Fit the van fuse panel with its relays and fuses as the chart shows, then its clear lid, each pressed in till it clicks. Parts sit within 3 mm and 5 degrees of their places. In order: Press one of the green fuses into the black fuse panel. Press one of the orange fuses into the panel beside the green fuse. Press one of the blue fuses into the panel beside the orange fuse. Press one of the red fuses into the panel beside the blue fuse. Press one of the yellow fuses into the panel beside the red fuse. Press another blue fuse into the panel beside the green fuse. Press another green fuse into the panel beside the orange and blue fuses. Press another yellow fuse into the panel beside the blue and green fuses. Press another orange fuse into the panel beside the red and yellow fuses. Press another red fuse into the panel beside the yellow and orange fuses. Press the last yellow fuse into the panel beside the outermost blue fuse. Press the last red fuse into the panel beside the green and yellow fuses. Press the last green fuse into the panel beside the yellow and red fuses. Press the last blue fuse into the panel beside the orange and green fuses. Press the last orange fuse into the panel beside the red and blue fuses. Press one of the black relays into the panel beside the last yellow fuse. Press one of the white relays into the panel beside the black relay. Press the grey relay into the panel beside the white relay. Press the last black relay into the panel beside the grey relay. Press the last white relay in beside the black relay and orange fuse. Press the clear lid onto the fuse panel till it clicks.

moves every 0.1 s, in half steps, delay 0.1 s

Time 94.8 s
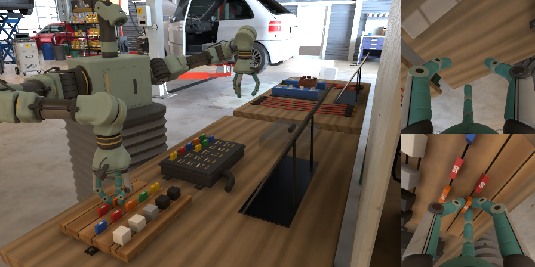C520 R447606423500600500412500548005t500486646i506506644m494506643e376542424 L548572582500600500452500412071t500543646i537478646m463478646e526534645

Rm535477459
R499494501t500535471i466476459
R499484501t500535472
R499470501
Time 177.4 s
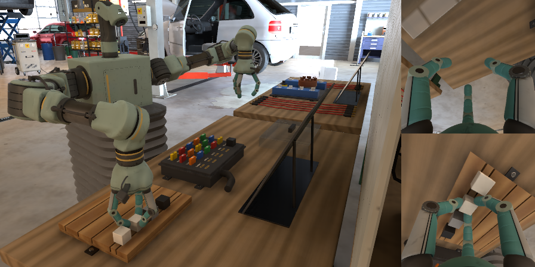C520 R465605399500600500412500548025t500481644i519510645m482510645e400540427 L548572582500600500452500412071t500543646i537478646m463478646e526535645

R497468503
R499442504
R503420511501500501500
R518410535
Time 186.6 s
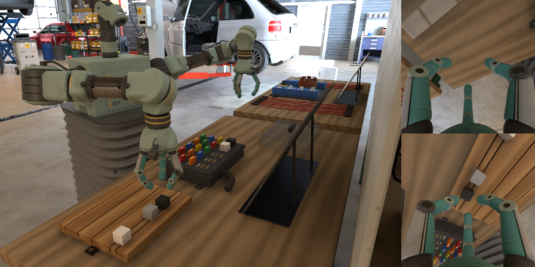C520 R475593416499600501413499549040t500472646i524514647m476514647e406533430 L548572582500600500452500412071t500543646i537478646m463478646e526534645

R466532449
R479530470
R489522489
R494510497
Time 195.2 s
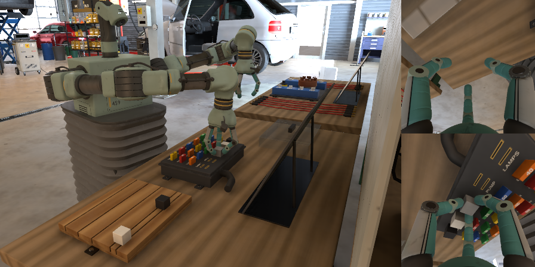C520 R518599487494600505413492549028t500481643i521510646m481513646e453538465 L548572582500600500452500412071t500543646i537478646m463478646e526534645

R496494501m498499500
R496482501
R494468497t500501500
R487452484
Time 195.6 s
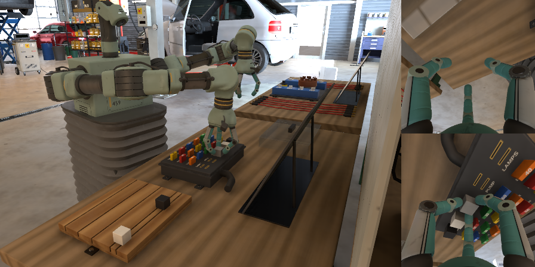C520 R517598487494600504413493549031t500479643i522511645m479513646e453537465 L548572582500600500452500412071t500543646i537478646m463478646e526534645

R476444465499500499500
R456452433t500499500i501501500m499501500
R440468405497500497500t500495502i501502501m498501501e439486428
R427486384t500494503
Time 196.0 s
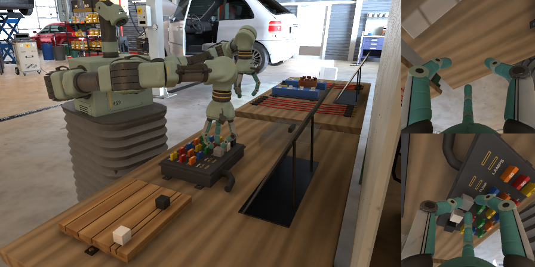C520 R514591481494600503413493549031t500480643i523511645m479513646e447532459 L548572582500600500452500412071t500543646i537478646m463478646e526534645

R423498374499500496500t500494503i501502501m498501501
R420502371
R420504371499498496500i501501500
R418504372t500499500m499500500
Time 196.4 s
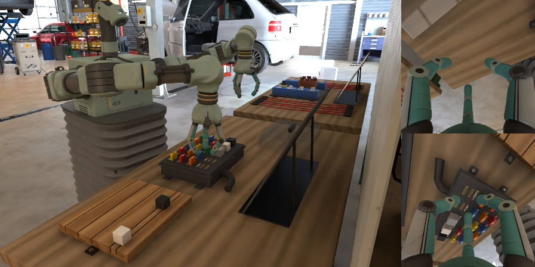C520 R503590462496600503413496549038t500473646i523513646m477514647e433532445 L548572582500600500452500412071t500543646i537478646m463478646e526534645

R420504371497498497500t500499500
R420504371
R420506371497500497500
R423508377
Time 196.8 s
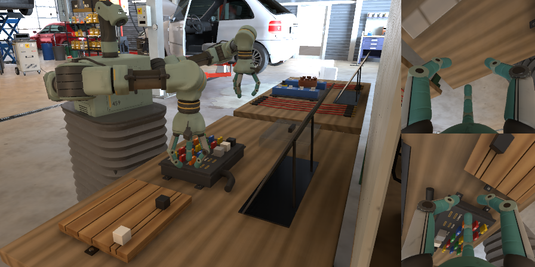C520 R491591442498600502413497548040t500472647i524514646m476514647e419532436 L548572582500600500452500412071t500543646i537478646m463478646e526534645

R428512388497500497500
R440520405
R451526425
R468530450
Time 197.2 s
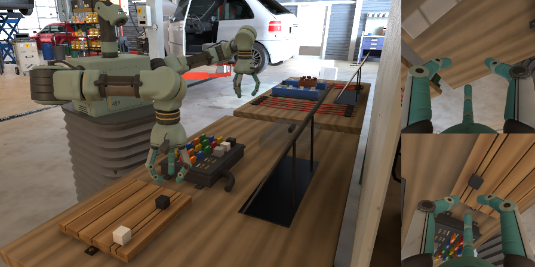C520 R480594425499600501412499548040t500472647i524514646m476514647e409534431 L548572582500600500452500412071t500543646i537478646m463478646e526534645

R480530472499500499500
hold
hold
hold
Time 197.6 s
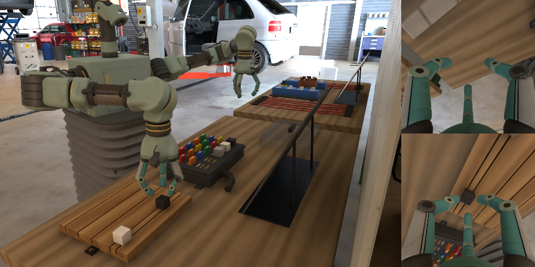C520 R477598420500600500412500548040t500472647i524514646m476514647e407536430 L548572582500600500452500412071t500543646i537478646m463478646e526535645

hold
hold
R497514500
R497528500
R497536500
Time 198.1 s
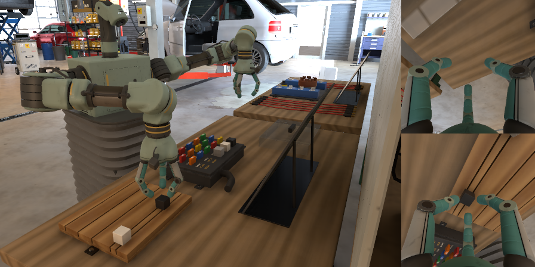C520 R477599420500600500412500548040t500472647i524514646m476514647e407537430 L548572582500600500452500412071t500543646i537478646m463478646e526534645

R497536500t500504500i497498500m504498500
R497528503t500505500i496498500
R497518503t500505500m504497500
R497508500t500505500i496498500m505497500
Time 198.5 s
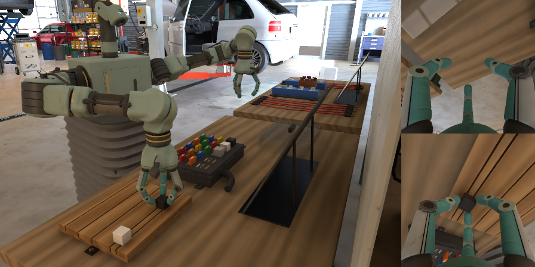C520 R477605421500600500412500548033t500476647i522512646m479512647e407540429 L548572582500600500452500412071t500543646i537478646m463478646e526534645

Rt500507497i491495496m509495496
Rt500522489i472484483m528485483
Rt500533478i460477466m540478465
hold
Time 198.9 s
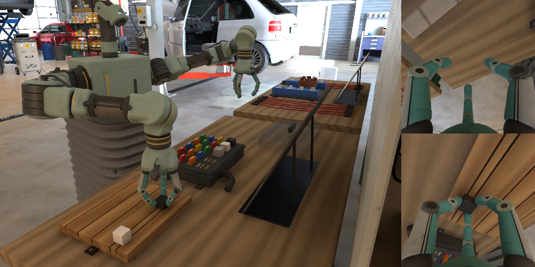C520 R477606421500600500412500548026t500480645i519511646m482510646e407541429 L548572582500600500452500412071t500543646i537478646m463478646e526534645

Rt500529481i462479469m538479468
Ri462479469
R496496501t500529481i461478466m539478466
R496486501t500530480i460478465m540478465
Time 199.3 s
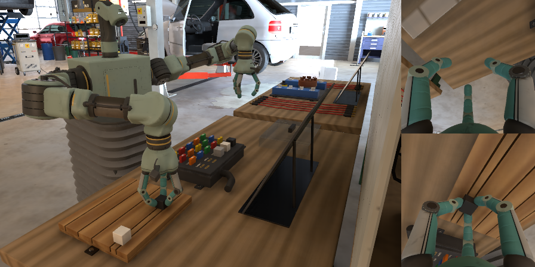C520 R477606420500600500412500548025t500482644i519510645m482510645e407541429 L548572582500600500452500412071t500543646i537478646m463478646e526534645

R497470503
R499444504
R503422508501500501500
R517410531
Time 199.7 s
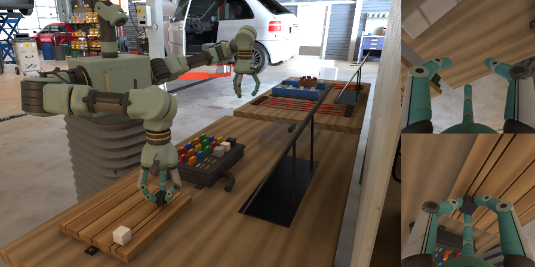C520 R477599421500600500412500548025t500482644i519511645m482510645e407537430 L548572582500600500452500412071t500543646i537478646m463478646e526535645

R532412558503500503500
R549434586
R560456606503500503500
R566476618
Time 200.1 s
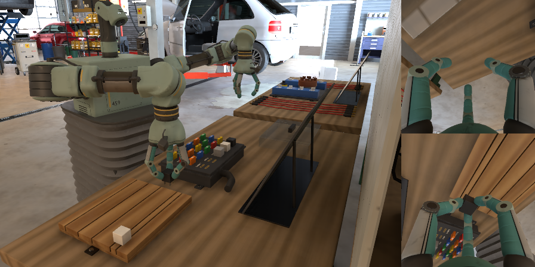C520 R484588431498600501412498548025t500482644i519511645m482510645e414530434 L548572582500600500452500412071t500543646i537478646m463478646e526534645

R569486623503500503500
R570490625
R570494625503500503500i459478465m540479464e593508560
R569494623
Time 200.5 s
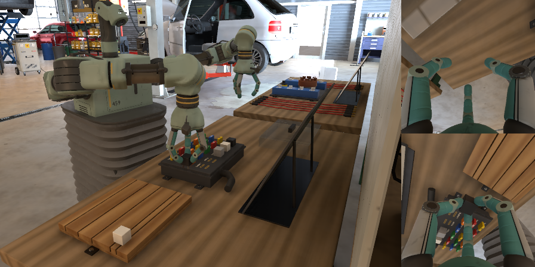C520 R496587450497600502413496548025t500482644i519511645m482510645e427529441 L548572582500600500452500412071t500543646i537478646m463478646e526534645

R569496623
R565498616501500501500
R559506608
R545522585501500501500i459478464m541479464
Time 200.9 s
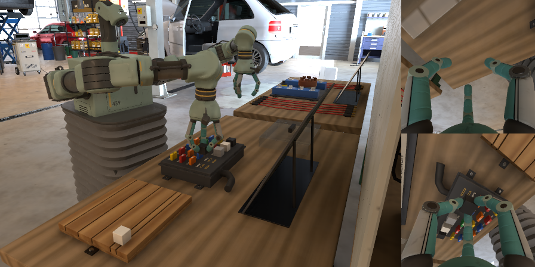C520 R507587468495600503413495548024t500482644i519511645m482510645e440530452 L548572582500600500452500412071t500543646i537478646m463478646e526534645

R531536562501500501500
R517540534
R507536516
hold
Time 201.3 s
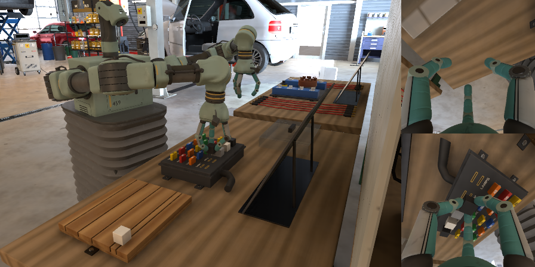C520 R511593476495600503413494548024t500482644i519511645m482510645e445534456 L548572582500600500452500412071t500543646i537478646m463478646e526534645

R497512503
hold
hold
Rt500529481i458479463m541479463
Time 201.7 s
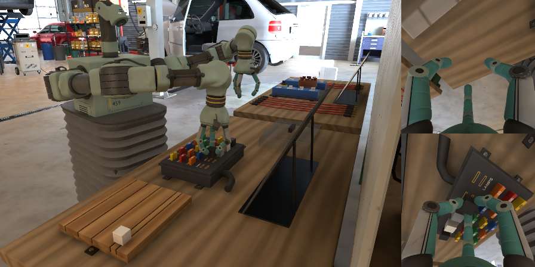C520 R511594476495600503413494548024t500482644i519511645m482510645e446535456 L548572582500600500452500412071t500543646i537478646m463478646e526534645

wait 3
R496496499
hold
hold
R496498499
R496500499501500501500
R497504497
R496510499
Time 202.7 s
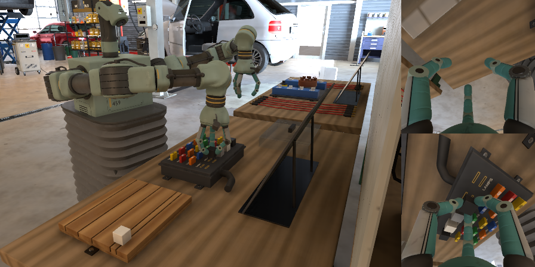C520 R511594476494600504413493548024t500482644i519511645m482510645e446535456 L548572582500600500452500412071t500543646i537478646m463478646e526534645

R497512500
R497514500
R497514500t500528482i458479462m542479462
R496514501
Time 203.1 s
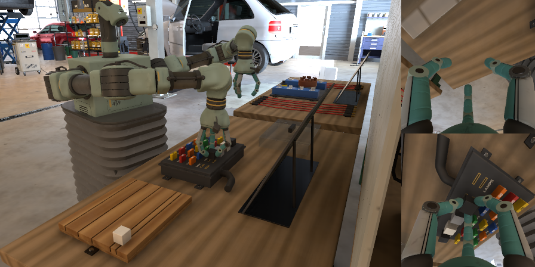C520 R511597476494600504413493548024t500482644i519511645m482511645e446536456 L548572582500600500452500412071t500543646i537478646m463478646e526534645

R496516499
R496520499t500529482i457478461m543479461
R497524497
R494526497i457478460m543479459
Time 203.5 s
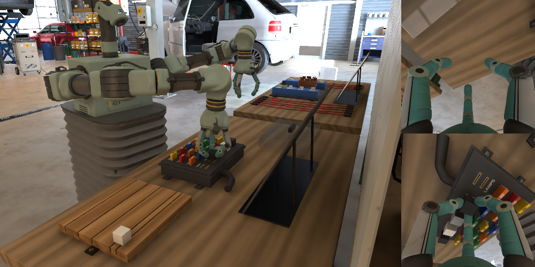C520 R511598476494600504413493548024t500483644i519511645m482511645e446537456 L548572582500600500452500412071t500543646i537478646m463478646e526534645

R494528497
R494530497t500531479i459476463m541476462
R496532496
Rt500532478i459475462m542476461
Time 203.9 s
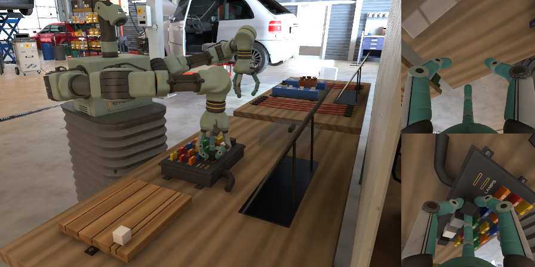C520 R511599476495600504413493548024t500483644i519511645m482511645e446538456 L547572582500600500452500412071t500543646i537478646m463478646e526534645

hold
hold
R494510497t500525485i466481474m534480473
R494498497t500509496i486493494m513492494
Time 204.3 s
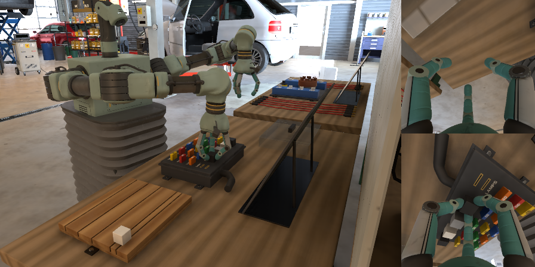C520 R511599476495600506413493548023t500483643i519509645m482511645e446539456 L548572582500600500452500412071t500543646i537478646m463478646e526534645

R496496499t500499500i500500501m500500501
R496496499t500498500i502501500m499501500
R496496499t500497500i502501500m498501500
R494492500m499500499
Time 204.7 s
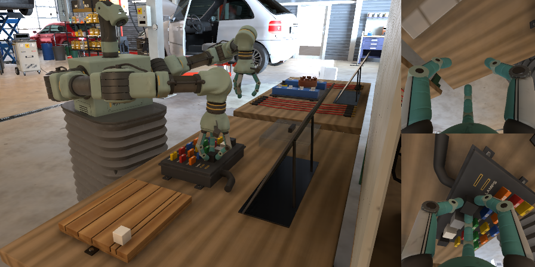C520 R511599476494600505413492548029t500481644i521511646m480513646e446538456 L548572582500600500452500412071t500543646i537478646m463478646e526534645

R494482500
R494468497
R487452484499500499500
R476442465
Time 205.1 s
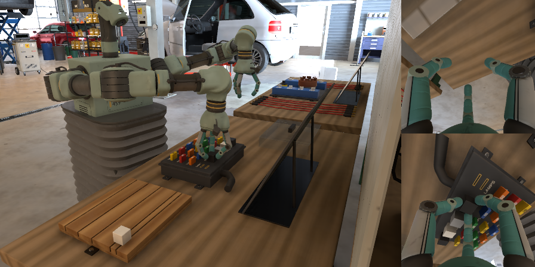C520 R511596475494600504413493548031t500479644i522511646m478513646e445535456 L548572582500600500452500412071t500543646i537478646m463478646e526534645

R458450432499500499500
R440466402499500499500t500497501i501501500m499501500
R427486381t500495502i502502501m498501501
R421496372499500499500t500495502i502502501
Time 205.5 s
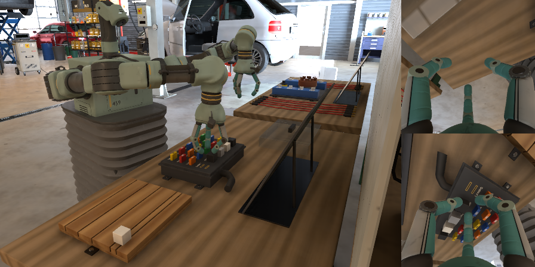C520 R505590465495600503413494548032t500478644i522511646m478513645e437531448 L548572582500600500452500412071t500543646i537478646m463478646e526534645

R420500368497500497500t500496502i502502501m498501501e417508433
R420502368
R420502368
R420504368499500499500t500499500
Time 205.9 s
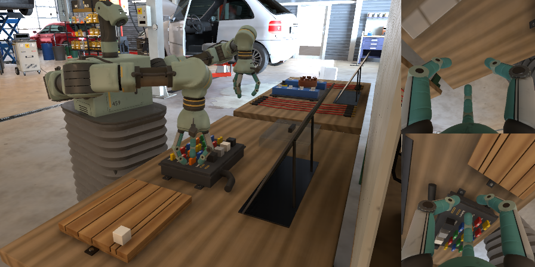C520 R493590445496600502413496548039t500473647i524513647m476514647e423531438 L548572582500600500452500412071t500543646i537478646m463478646e526534645

R420502368
R419504367497500497500
R419502367
R420502368497500497500
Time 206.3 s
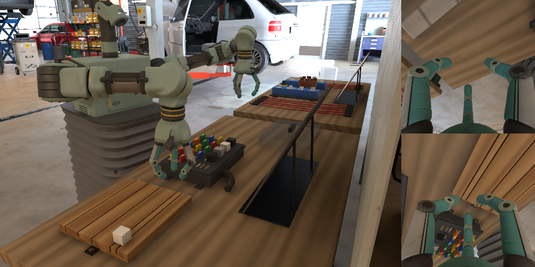C520 R481591425497600502412497548039t500472646i524514647m476514647e411532432 L548572582500600500452500412071t500543646i537478646m463478646e526535645

R420502368
R421502370499500496500
R424506375
R428510385
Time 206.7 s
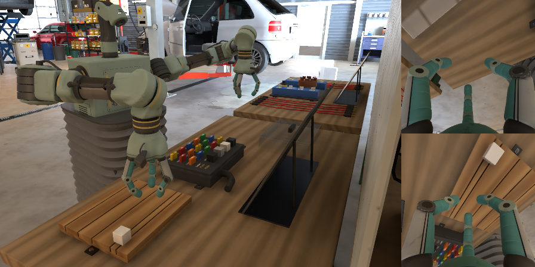C520 R469591405499600501412498548040t500472646i524514647m476514647e403533429 L548572582500600500452500412071t500543646i537478646m463478646e526535645

R438520404
R449526423497500500500
R468530450
R480530472
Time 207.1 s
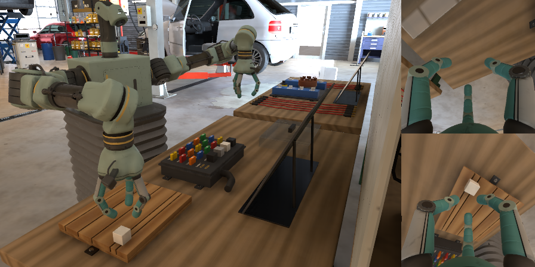C520 R460595390499600501412499548040t500472646i524514647m476514647e401535428 L548572582500600500452500412071t500543646i537478646m463478646e526535645

R492520489499500499500
R494510497
hold
hold
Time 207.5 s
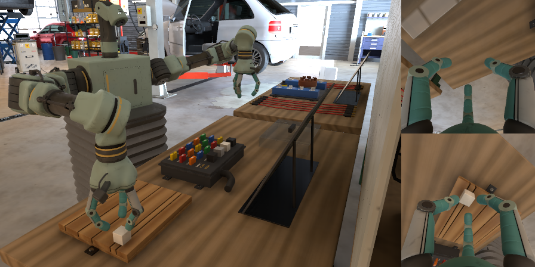C520 R459598387500600500412500548040t500472646i524514647m476514647e401537428 L548572582500600500452500412071t500543646i537478646m463478646e526535645

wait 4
R497498503
hold
hold
R499498501
hold
hold
hold
R497514503
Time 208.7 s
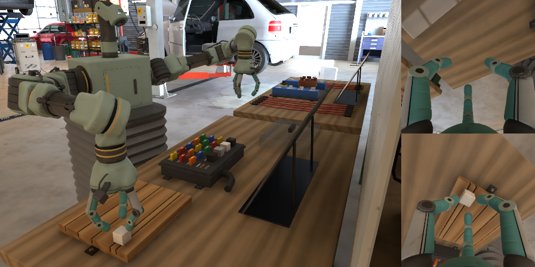C520 R459598387500600500412500548040t500472646i524514647m476514647e401537428 L548572582500600500452500412071t500543646i537478646m463478646e526535645

R499528504
R496536504
R497536503t500504500i496498500m503498500
R496528501t500505500i495498500m504497500
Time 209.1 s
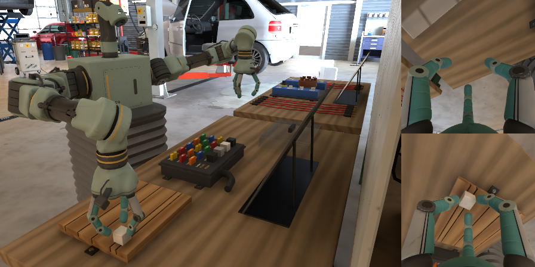C520 R459603388500600500412500548038t500473646i523513647m477514647e400540427 L548572582500600500452500412071t500543646i537478646m463478646e526535645

R497518503i495497500m504497500
R499508501t500505500i495497500m504497500
Rt500507498i490495496m509495496
Rt500522489i472484482m528485483
